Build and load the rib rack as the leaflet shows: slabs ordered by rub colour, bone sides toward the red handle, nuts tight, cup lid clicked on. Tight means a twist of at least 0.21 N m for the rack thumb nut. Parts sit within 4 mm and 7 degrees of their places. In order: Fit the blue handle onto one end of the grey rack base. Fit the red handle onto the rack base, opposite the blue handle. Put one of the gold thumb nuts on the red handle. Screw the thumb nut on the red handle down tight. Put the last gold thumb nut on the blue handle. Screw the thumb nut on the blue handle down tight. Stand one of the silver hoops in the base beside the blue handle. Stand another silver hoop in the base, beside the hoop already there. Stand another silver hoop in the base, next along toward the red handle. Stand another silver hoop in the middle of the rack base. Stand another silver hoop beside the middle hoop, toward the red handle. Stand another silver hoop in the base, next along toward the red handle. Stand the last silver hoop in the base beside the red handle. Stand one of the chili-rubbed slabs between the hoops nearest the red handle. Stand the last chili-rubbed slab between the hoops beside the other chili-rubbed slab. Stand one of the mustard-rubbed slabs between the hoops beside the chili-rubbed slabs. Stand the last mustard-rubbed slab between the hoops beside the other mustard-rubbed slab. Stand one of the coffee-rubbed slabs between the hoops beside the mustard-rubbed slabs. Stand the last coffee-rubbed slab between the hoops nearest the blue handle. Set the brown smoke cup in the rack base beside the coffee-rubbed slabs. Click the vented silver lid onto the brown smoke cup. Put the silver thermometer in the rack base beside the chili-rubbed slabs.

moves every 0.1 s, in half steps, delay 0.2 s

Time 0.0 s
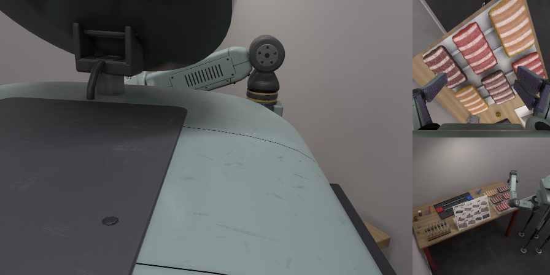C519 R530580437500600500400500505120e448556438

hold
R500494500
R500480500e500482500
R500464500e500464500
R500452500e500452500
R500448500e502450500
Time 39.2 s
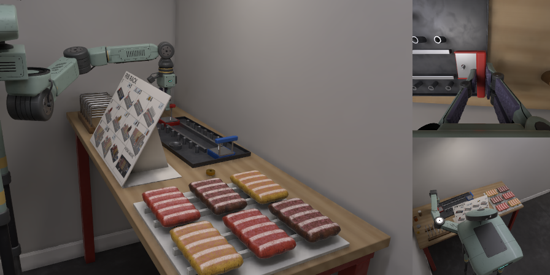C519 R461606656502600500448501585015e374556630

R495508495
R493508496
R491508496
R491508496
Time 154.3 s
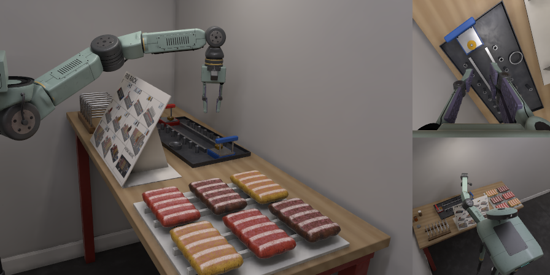C519 R504581583501600500402501481032e417537567

R431506590500448502496
R425510580500452502500e440504537
R416510574500452500500e428508542
R408512564500456500500e414504539
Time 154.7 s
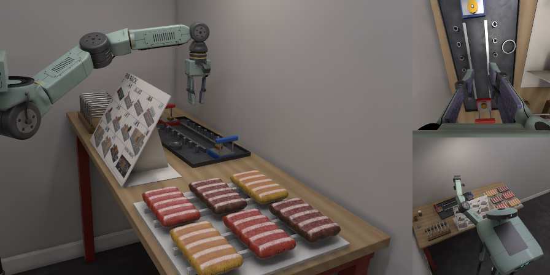C519 R492582600500600500414500448028e405538575

R400512556500456502500e409508535
R396510545500456502500e404506530
R394510538500452500497e399506525
R392510529500446500500e397502516
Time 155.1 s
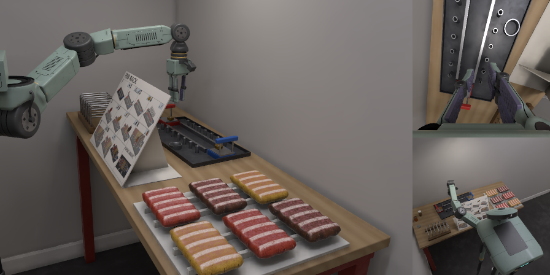C519 R471584613500600500436500423028e385539583

R387512524500438502495e396510512
R387512517498436501500e396510503
R388510514498438501500e398506496
R385510509500440502500e397516493
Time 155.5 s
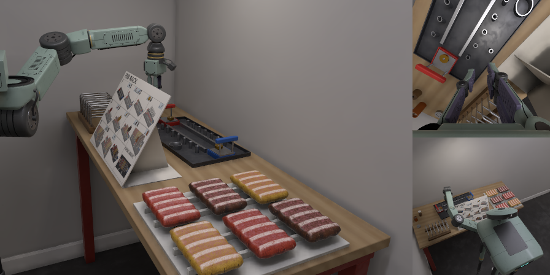C519 R448587619500600501472501404023e363541585

R386510505500444502500e401514486
R384512502498444501500
R387508499498446501497
R398508496498454501500e416518473
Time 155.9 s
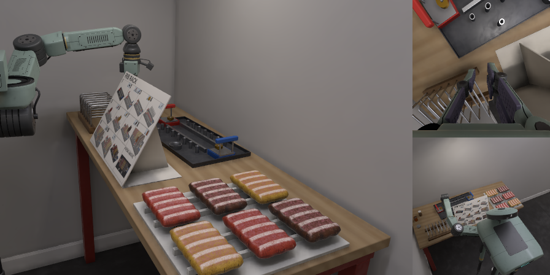C519 R424589621500600501515501401023e341543582

R414508497500462502500e431528479
R449506498500478502500
hold
R500500500
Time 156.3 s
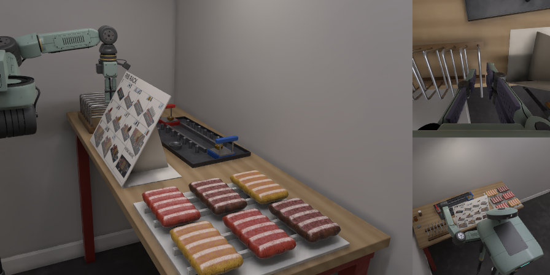C519 R403591620500600501547501411020e326546576

R501500502498500500500
R500500500
hold
hold
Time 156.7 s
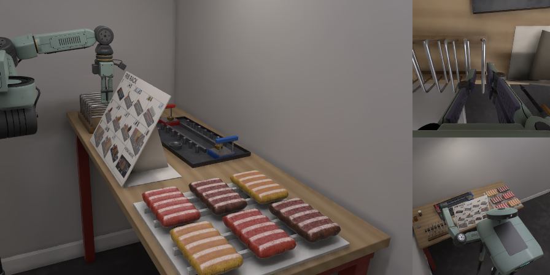C519 R403590620500600500547500412020e326546577

hold
R498516501
R498532501
R498538501
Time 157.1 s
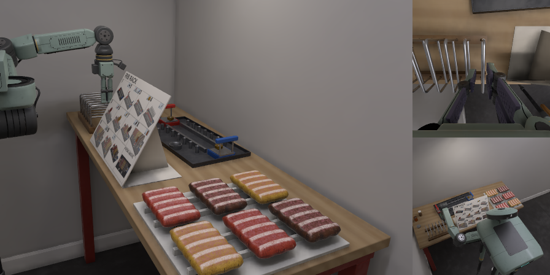C519 R403592620500600500547500412020e326546577

R500532502
R500518500
hold
R500500500
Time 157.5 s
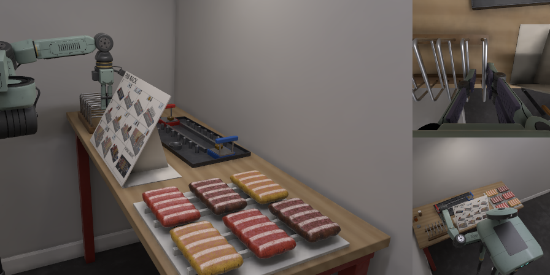C519 R403598620500600500547500412020e325549577

R500500500500500500480
hold
hold
hold
hold
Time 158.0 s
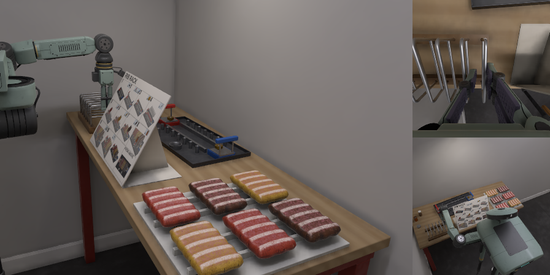C519 R403598620500600500547500412011e325549577

hold
hold
hold
hold
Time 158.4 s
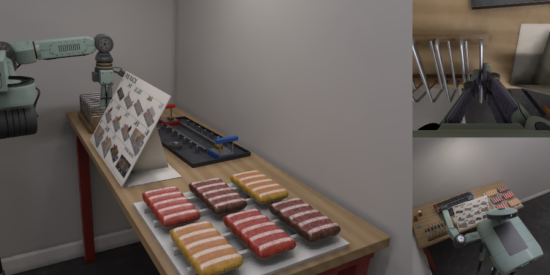C519 R403598620500600500547500412004e325549577

hold
R500472502
R500444502
R508422502
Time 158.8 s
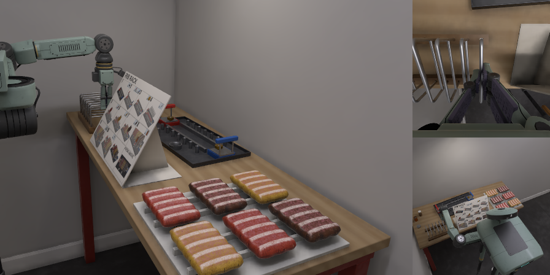C519 R403598620500600500547500412004e325548577

R523414499500498500500e535470507
R552422496e559480521
R578440492e576486527
R597464493e586488527
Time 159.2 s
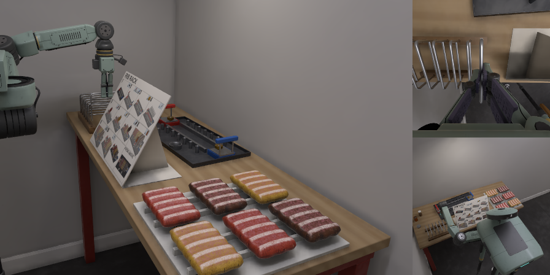C519 R406581621500600499548499412004e332543578

R603482492502498500500
R607494491
R607502491
R609506492
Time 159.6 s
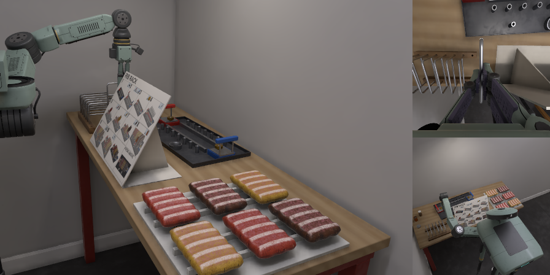C519 R427574619499600499548500412004e351540583

R610506490500498498500
R609506492
R607506491
R607508491
